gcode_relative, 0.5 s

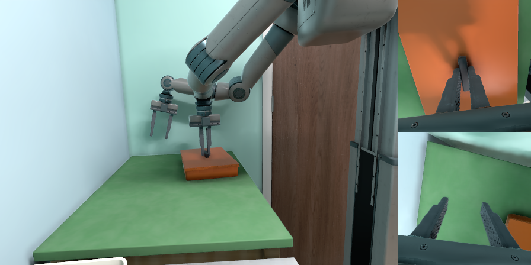R 719 -315 128, 23 8 -97, -92 -31 -25, 64. L 468 -206 67, 0 1 -100, -95 -31 0, 15. Base. Camera 310 741 313, 19 -97 -16, -98 -18 -4

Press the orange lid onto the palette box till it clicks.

T2 G91 G1 X-1.3 Y2.6 Z24.7 A0.3 B-1.1 C0.0 S73.1
